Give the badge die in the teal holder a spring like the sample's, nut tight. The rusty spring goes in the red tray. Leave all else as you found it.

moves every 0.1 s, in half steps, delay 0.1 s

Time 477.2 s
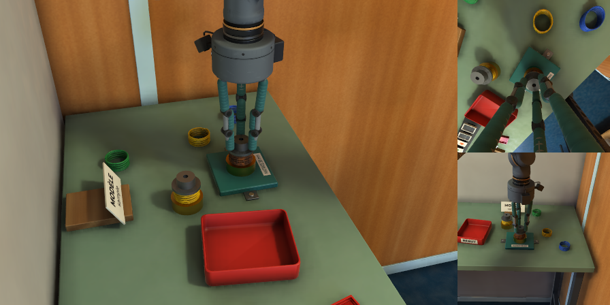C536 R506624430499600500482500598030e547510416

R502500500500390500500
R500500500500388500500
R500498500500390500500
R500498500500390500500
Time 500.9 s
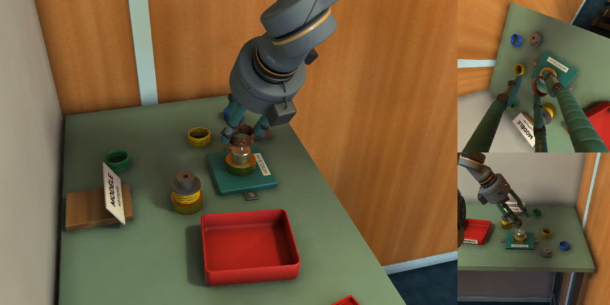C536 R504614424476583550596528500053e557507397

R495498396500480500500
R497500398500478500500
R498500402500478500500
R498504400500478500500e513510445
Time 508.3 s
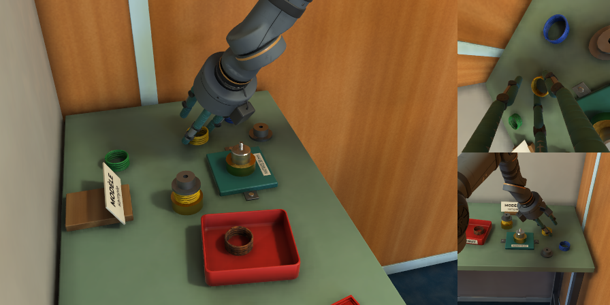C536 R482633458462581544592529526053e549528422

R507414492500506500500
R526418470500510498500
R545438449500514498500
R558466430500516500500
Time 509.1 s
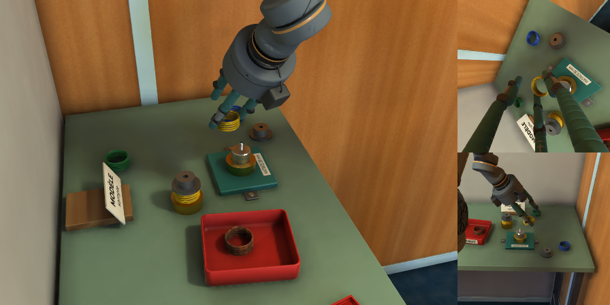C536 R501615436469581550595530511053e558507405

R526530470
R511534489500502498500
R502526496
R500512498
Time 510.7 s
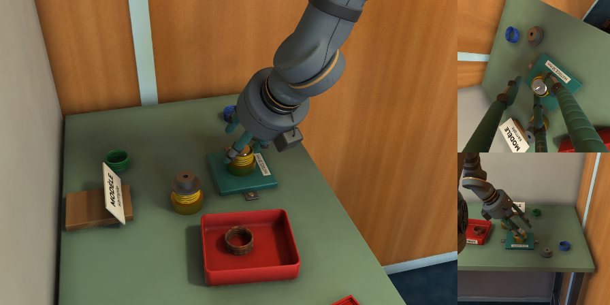C536 R505629432471581551595529509053e554518401

hold
R502502500498500500510
hold
R500500500
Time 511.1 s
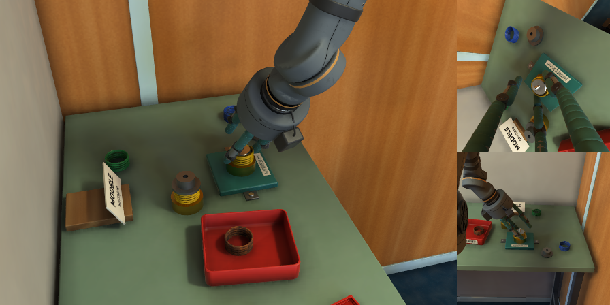C536 R505629432471581550595529509058e555518402

R498494500
R500478500
R502462502500500498500
R505444510493492490500
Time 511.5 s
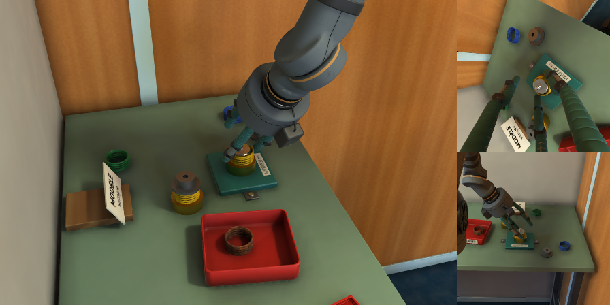C536 R505625432471582550595529509063e556514402

R509438521487486481500
R519460545483482477500
R526488562480480475500
R529500570480480475500
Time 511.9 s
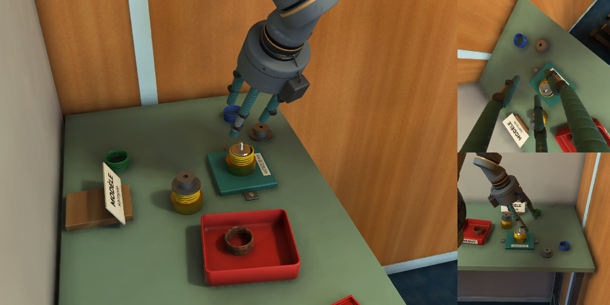C536 R509616441479591537597515519063e558501414

R526502566481480479500
R524502563481478481500
R526502564481478481500
R524516557479478481500
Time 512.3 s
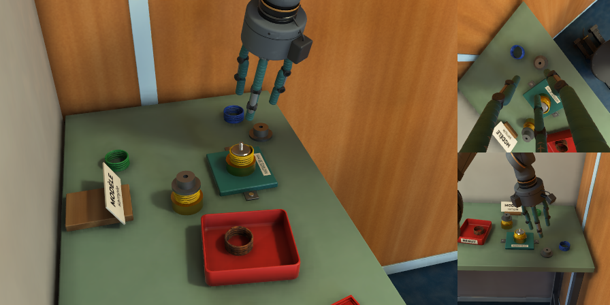C536 R514616455489597521595504532063e560500429

R519536545477476483500
R512554525477476485500
R507562510481480487500
R502556500488486493500
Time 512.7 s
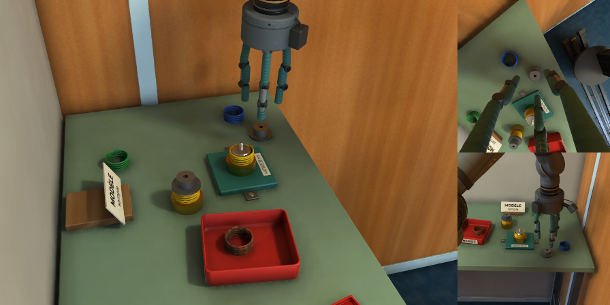C536 R517627462499600503589500546063e557512441

R500540498494492498500
R502522500
hold
R500500500500500500500
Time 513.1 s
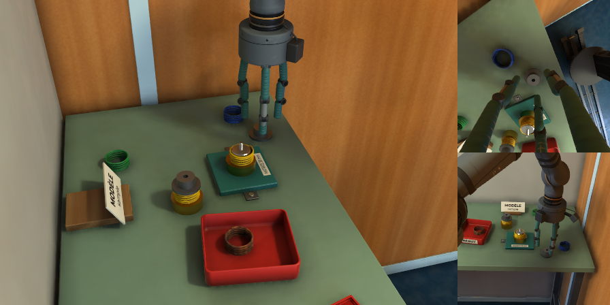C536 R517632462499600500587500549063e556517443

hold
hold
R500502500
R500514500
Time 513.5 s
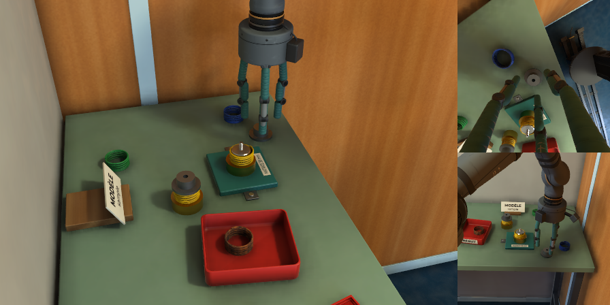C536 R517633462500600500587500549063e556517443

R498524500
R498528500
R498522500
R500514500
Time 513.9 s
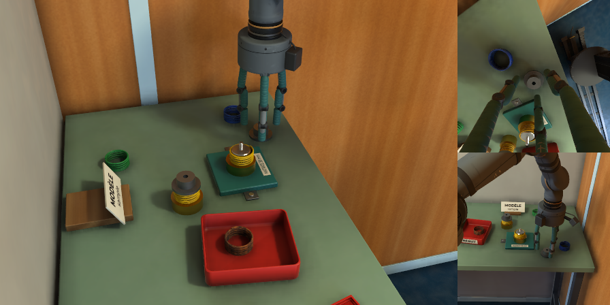C536 R517638462500600500587500549063e554521444

hold
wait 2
R500500500500500500460
R500500500500500500460
R500500500500500500460
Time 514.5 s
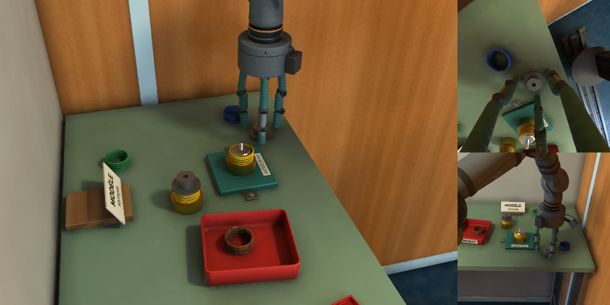C536 R517638462500600500587500549062e554522444

R500500500500500500462
hold
hold
hold
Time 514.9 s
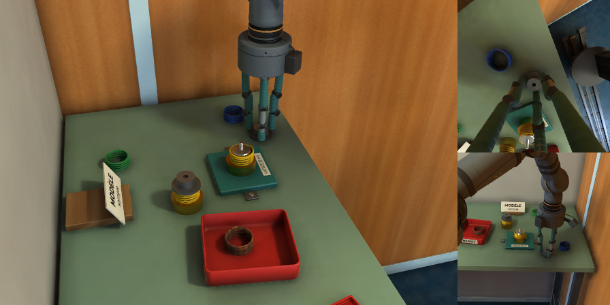C536 R517638462500600500587500549031e554522444

hold
hold
hold
R500490500
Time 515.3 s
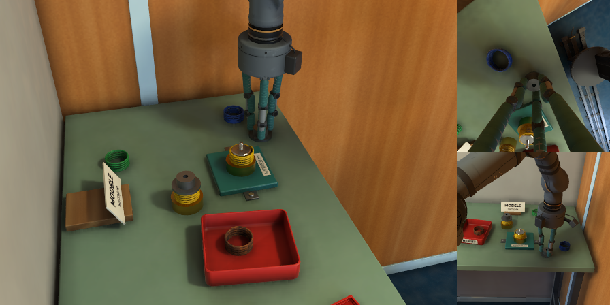C536 R517638462499600500587500549030e554522444

R500474500
R500448498
R500418498
R495410482500492500500
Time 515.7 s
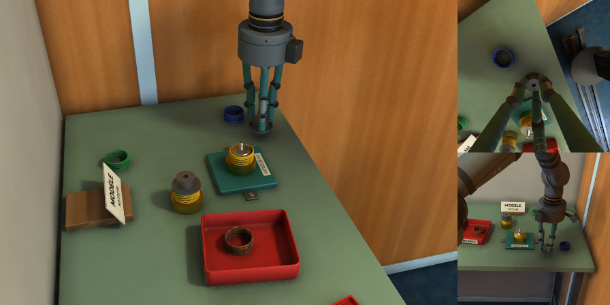C536 R517628461499600500587501549030e557514442

R485422455500482498500
R475450427500474498500
R466476412500468498500
R466496408500466498500
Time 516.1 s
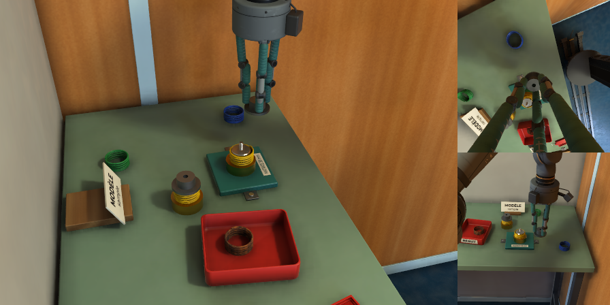C536 R512616448500600500577500564030e556506432

R468500412500466500500
R473502426500472502500
R480508443498480502500
R490514469498488500500
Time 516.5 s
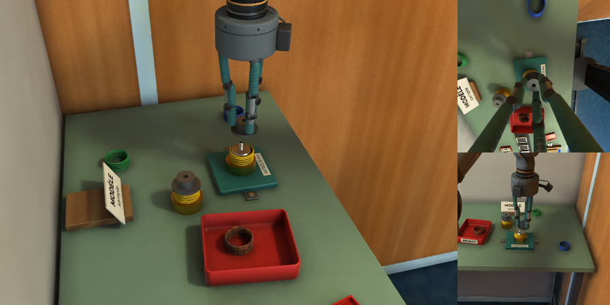C536 R506617431500600501562500578030e552507422

R495514488
R500510500
hold
hold
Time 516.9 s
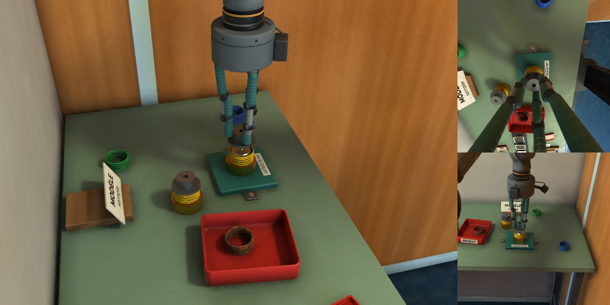C536 R506619430500600500560500580030e551509422

hold
R500500500
R500502500
R498506502
R498512504
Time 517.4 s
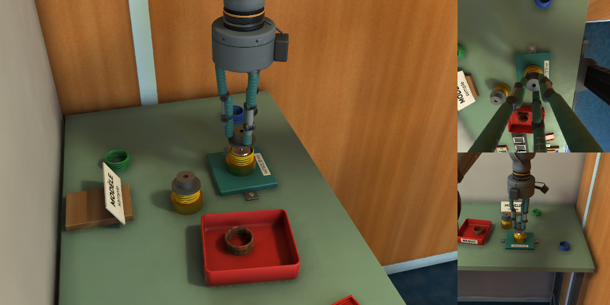C536 R506620430500600500560500580030e551509422

R500516502
R500516500
R500514500
R500510500
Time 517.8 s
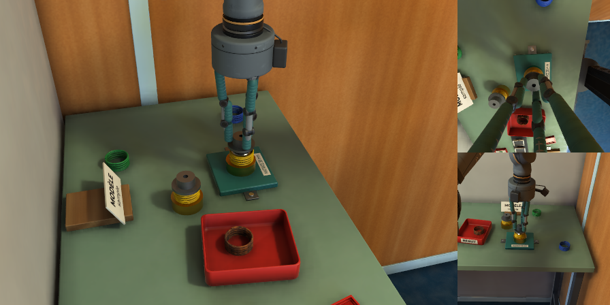C536 R505623430500600500560500580030e550511422

hold
hold
R500506500500516500500
R500506500500534500500
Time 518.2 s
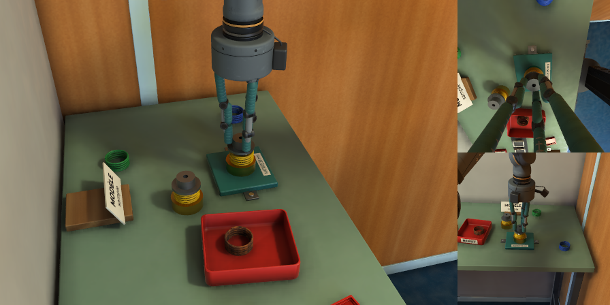C536 R506623430500600500561500579030e550511422

R500506500500556500500
R500506500502578500500
R500506500502594500500
R500506500500604500500
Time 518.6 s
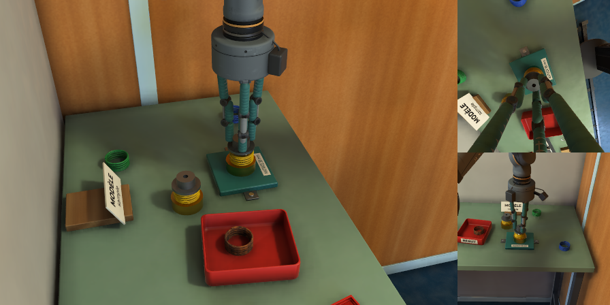C536 R506624430500600501591500542030e549511421

R500506500500610500500
R500506500500610500500
R500506500500610500500e498504502
R500506500500612500500
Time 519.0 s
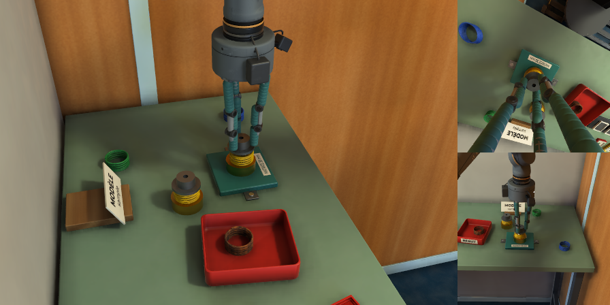C536 R506624430500600501593500464030e548510421

R500506500500612500500
R500506500500610500500
R498506500500610500500
R498506502500612500500
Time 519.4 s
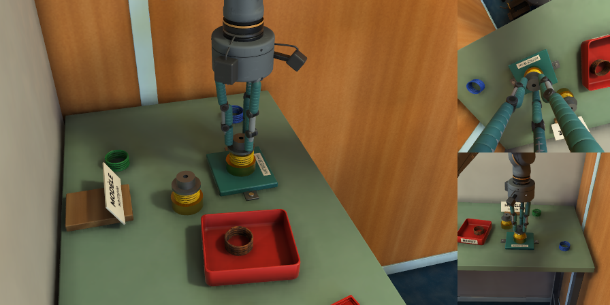C536 R506624430500600500537500407030e548510420

R498506502500612500500
R498506502500610500500
R498506502500610500500
R498506502500612500500
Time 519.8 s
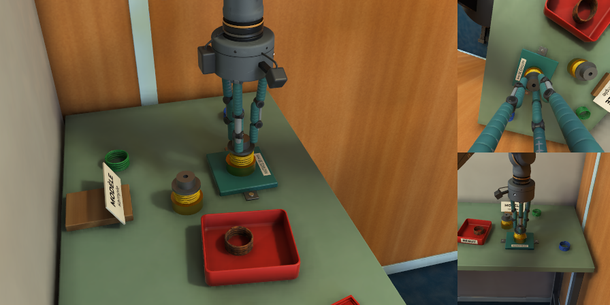C536 R506624430500600500457500410030e547510418

R498506502500610500500
R498506502500610500500
R500506502500612500500
R500506502500612500500
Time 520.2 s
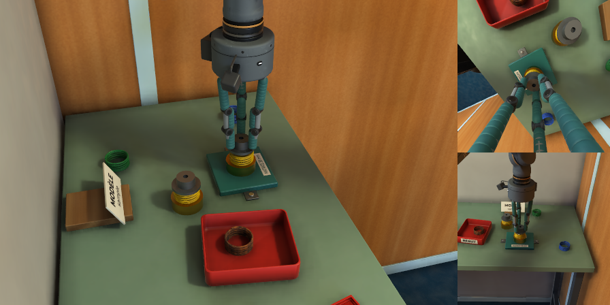C536 R506624430500600500405500469030e547510417

R500506502500612500500
R500506502500612500500
R500506502500612500500
R500506502500610500500
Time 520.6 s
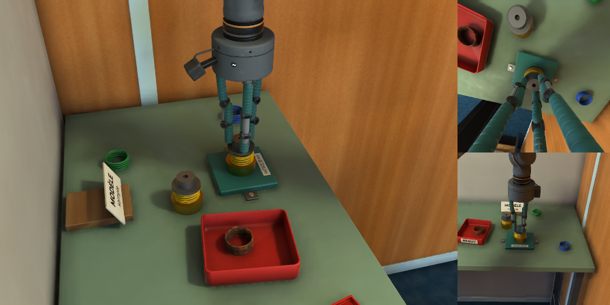C536 R506624430499600500413500549030e547510415

R500506502500610500500
R500506502500610500500
R500506502500612498500
R500506502500608498500
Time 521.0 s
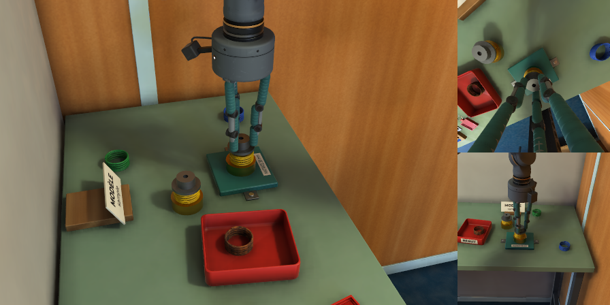C536 R506624430499600500476500597030e547511413

R500506502500586500500
R500506500500560500500
R500506500500534500500
hold
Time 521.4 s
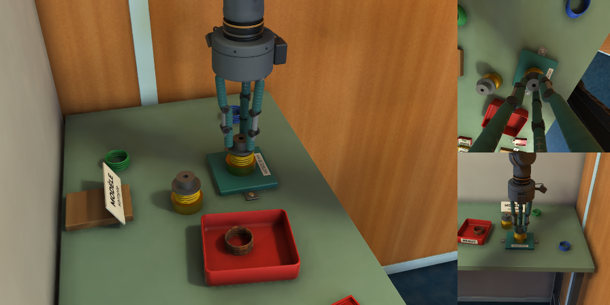C536 R506624430499600500532500595029e547512412

hold
R500504500500484500510
R500502500500466500500
R500500500500444500500
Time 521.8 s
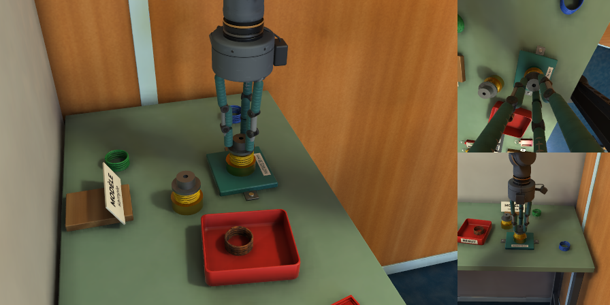C536 R506624430500600500526500597034e547512412

R500498500500422500500
R502498502500404500500e497492514
R500500500500396500500
R500500502498392500500
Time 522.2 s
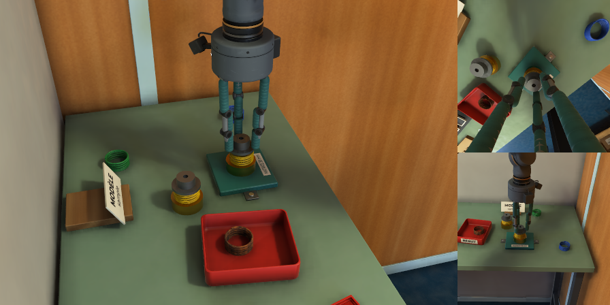C536 R506624430500600500466500594040e546511414

R500500500498390500500
R500500500500392500500
R500500500500392500500
R500500500498390500500
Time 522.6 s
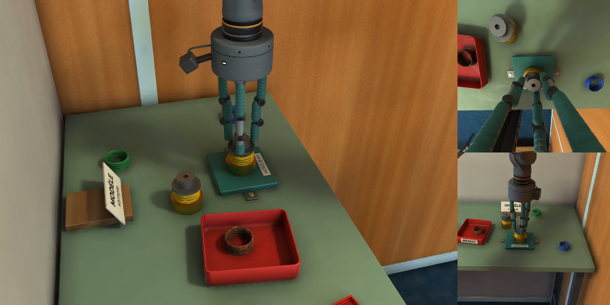C536 R506624430500600500408500540040e546510416

R500500500498392500500
R500500500498392500500
R500500500498390500500
R500500500500390502500
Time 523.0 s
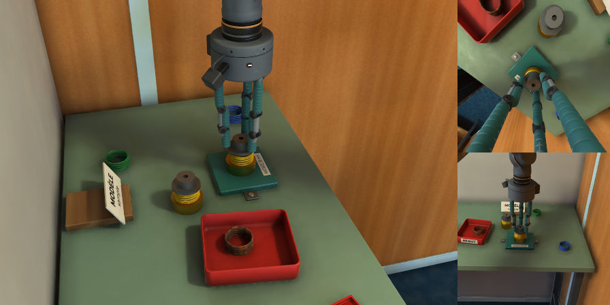C536 R506624430501600500408500460040e546510418

R500500500500392502500
R500500500498392500500
R500500500498390498500
R500500500500392500500
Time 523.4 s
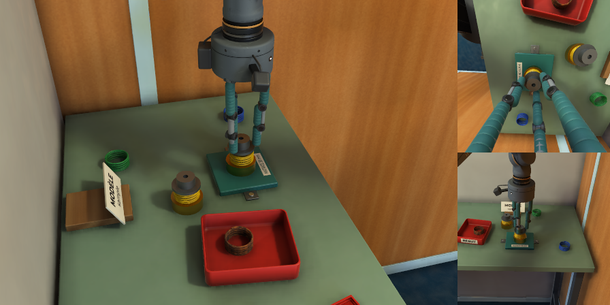C536 R506624430500600500467500406040e547510419

R500500500500392500500
R502500500500390500500
R500500500500390500500
R500500502498392500500
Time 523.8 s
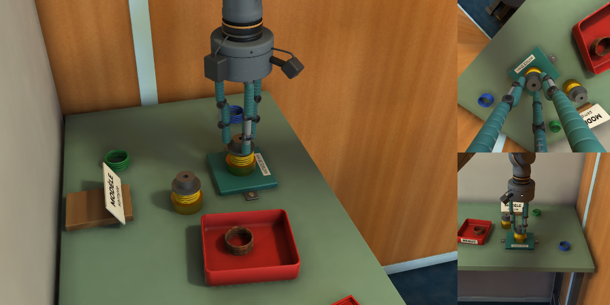C536 R506624430500600501547500412040e548510420

R500500500498392500500
R500500500500390500500
R500500500500390500500
R500500500500392500500
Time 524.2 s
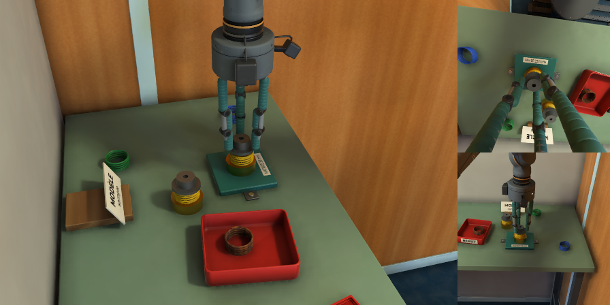C536 R506624430500600501596500473040e548510421

R500500500500390500500
R500500500500390500500
R500502500500394500500
R500502500500416500500
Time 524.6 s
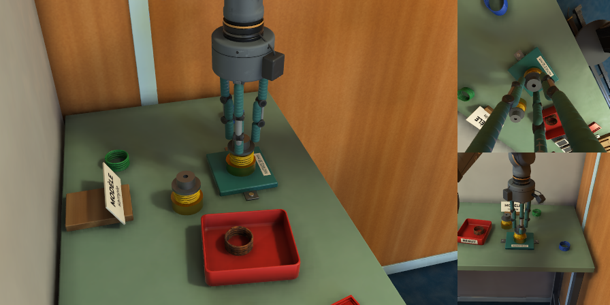C536 R506624431500600501585500552040e549511422

R500500500500442500500
R500500500500470500500
hold
R500500500
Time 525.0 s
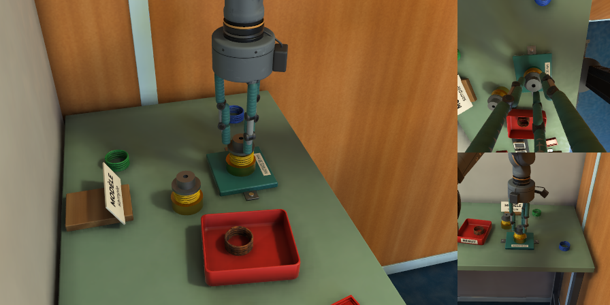C536 R506624430499600501560500580040e549511422

hold
R500500500500502500481
R500500498500516500500
R500500498500534500500
R500500498500556500500e502504502
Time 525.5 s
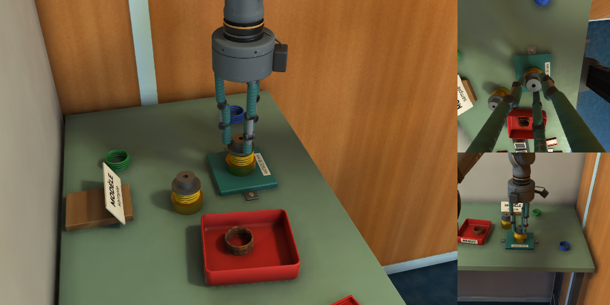C536 R506624430500600501567500574032e549511421

R500500500500578500500
R500500500500594500500
R500500500500606500500
R500500500500610500500
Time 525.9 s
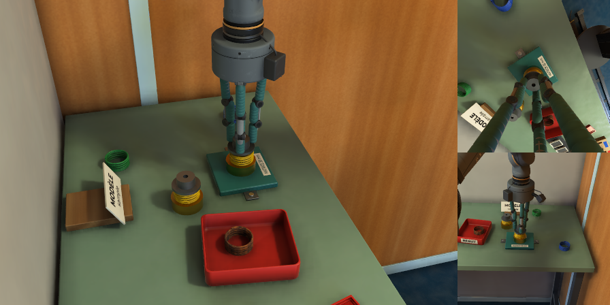C536 R506624430500600501597500523030e549511421

R502500500500610500500
R502500500500610500500
R502500500500610500500
R502500500500610500500
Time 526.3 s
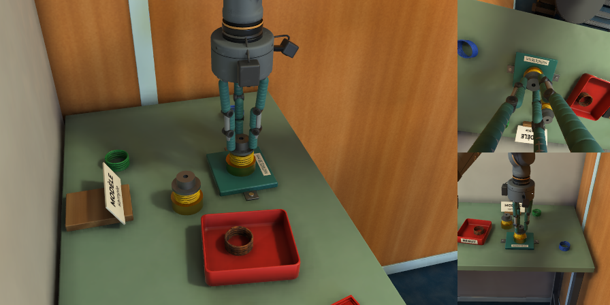C536 R505624430500600500582500443030e548510420

R502500500500610500500
R502500500500612500500
R502500498500612500500
R502500498500610500500
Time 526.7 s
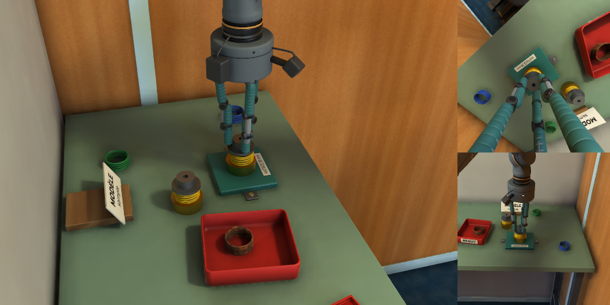C536 R505624430500600500514500401029e547510419

R502500498500610498500
R502500498500610498500
R502500498500610500500
R502500498500610500500
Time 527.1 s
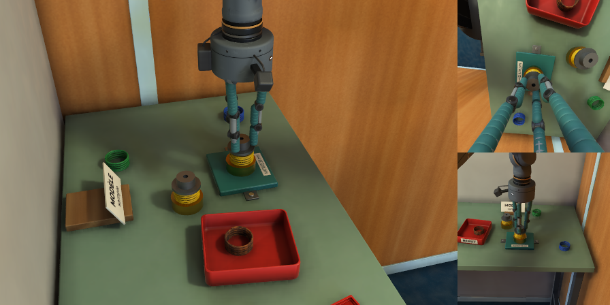C536 R506624430500600500437500422029e547510418

R502500496500610498500
R502500496500612498500
R500500496500610500500
R500500496500610500500
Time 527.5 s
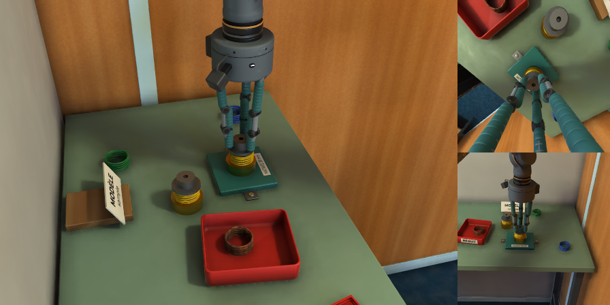C536 R506624431500600500400500494030e547510417

R500500496500610500500
R500500496500610500500
R500500496500610500500
R500500498500610498500
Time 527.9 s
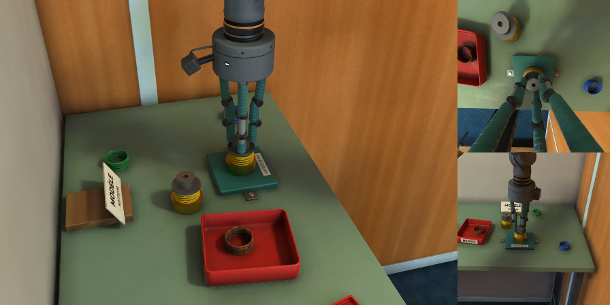C536 R506624430499600500428500569030e547510415

R498500498500610498500
R498500498500610500500
R498500498500606500500
R498500498500584500500e500500498
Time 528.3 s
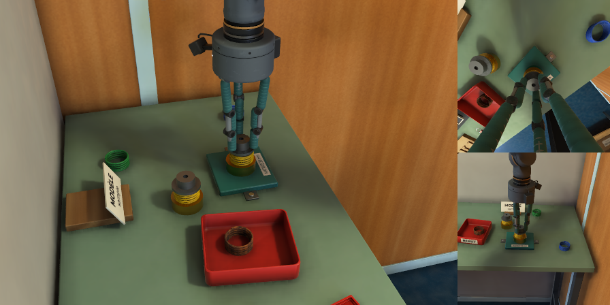C536 R506624430499600500502500600030e547512413

R498500498500558500500
R498500498500532500500
hold
hold
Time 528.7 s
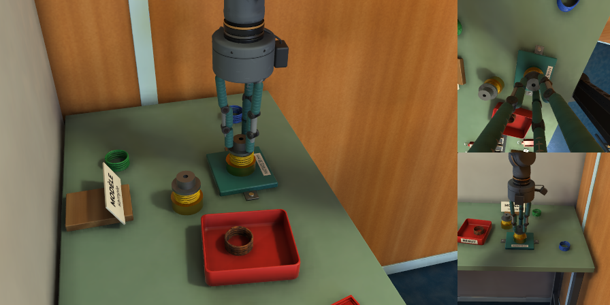C536 R506624430499600500538500592030e547511413

hold
R500500500500484500510
R500500498500464500500
R500500500500440500500
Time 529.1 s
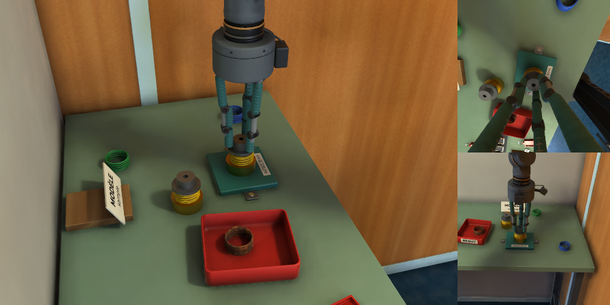C536 R506624430499600500531500595035e547511413

R500500502500420500500
R500500502500406500500
R500500500500394500500
R500500500500390500500
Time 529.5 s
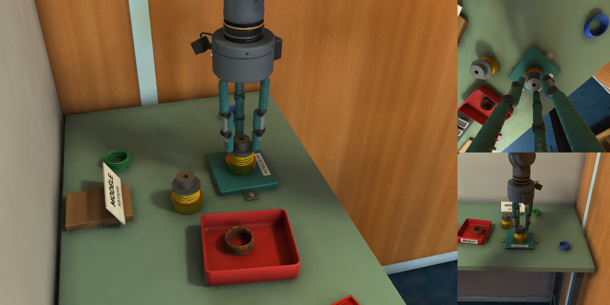C536 R506624430500600500470500595040e546511414

R500500500498390500500
R500500500498390500500
R500500500500390500500
R500500500500390500500
